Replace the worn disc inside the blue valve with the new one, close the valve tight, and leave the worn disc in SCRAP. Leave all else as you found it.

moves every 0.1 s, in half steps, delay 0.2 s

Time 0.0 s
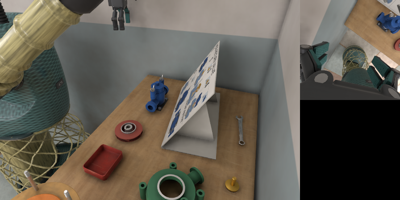C535 R463567502500600500487500401112e459512382

hold
B500500494
B500500480
B500500467
B500500464
B500500474
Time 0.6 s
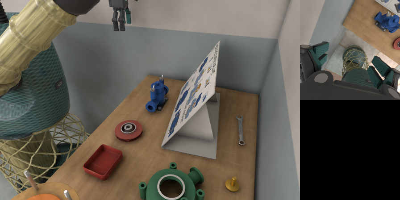C535 R465568498500600499484499401112e457512379

hold
hold
hold
hold
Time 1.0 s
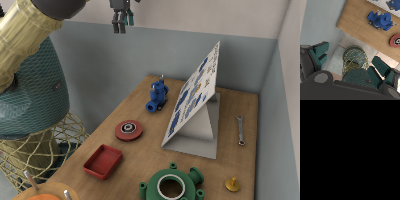C535 R467567490500600500478500403112e451512371

R511506491500502500500
R525516479500504500494
R545530463500506500500
R562542448500508500476
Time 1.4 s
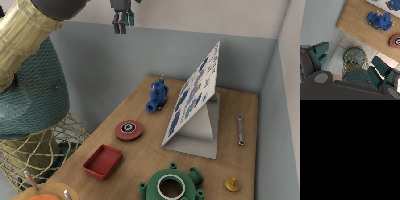C535 R469568489500600500477500403112e451512370

R573548442500510500500
R576548440500510500471
R573548440501508499500
R574548438500510497472
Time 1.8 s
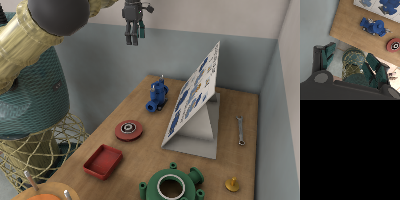C535 R482577478499600500471500404083e453518362

R574550438499510499500
R576548440500510500471
R573548442500510500500
R569544444499510499465
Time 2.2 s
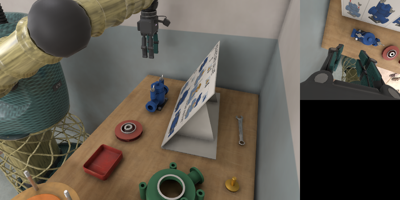C535 R498588464499600500464500407044e454527353

R550534459499506499500
R532520475500504497500
R515508487
hold
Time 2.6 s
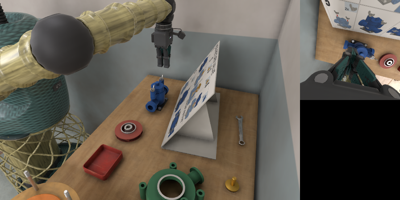C535 R511597454499600500459500409000e455534348

hold
hold
hold
R516518507
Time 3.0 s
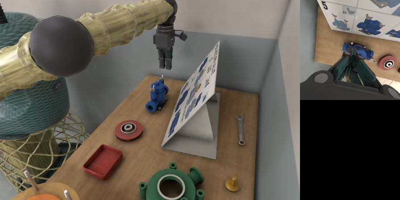C535 R512597453500600500458500409000e455534347

R530536512499500501500
R537548513
R533546512
R519540506
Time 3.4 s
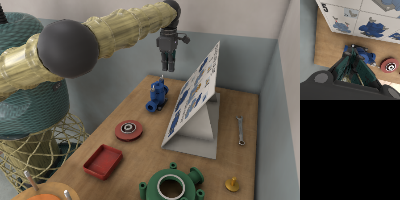C535 R517602454499600500458499409000e457537349

R507530504
R483516509
R464506518
R454500523
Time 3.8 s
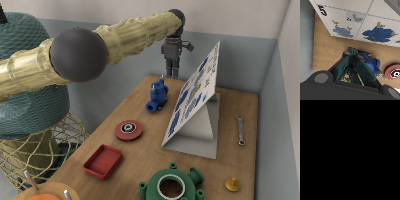C535 R520610456499600500458499409000e460541352

R447498524
R433498530
R430498528
R448498500
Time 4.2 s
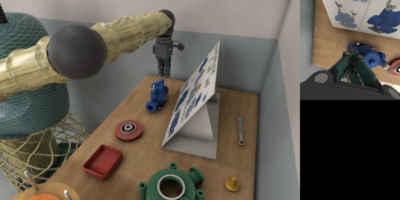C535 R509611460500600500458500409000e460540352

R468500470
R477500451
R484498450
R520498455
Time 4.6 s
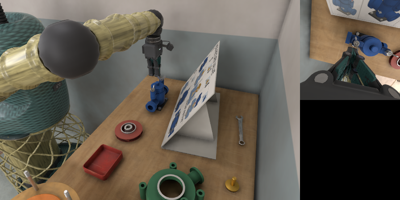C535 R499610459500600500458500409000e457537349

R558500461
R578500464
R577500468500502500500
R554500498
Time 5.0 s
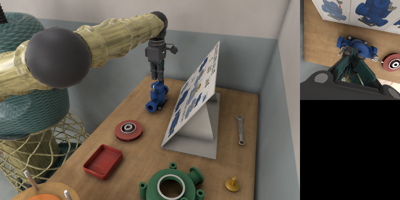C535 R506610450500600500458500409000e454538342

R534500531
R524500553
R516500553
R482500546
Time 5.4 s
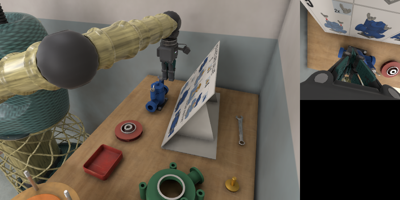C535 R516610451499600500458500409000e457541345

R445500539
R422498536
R422498531
R445500503
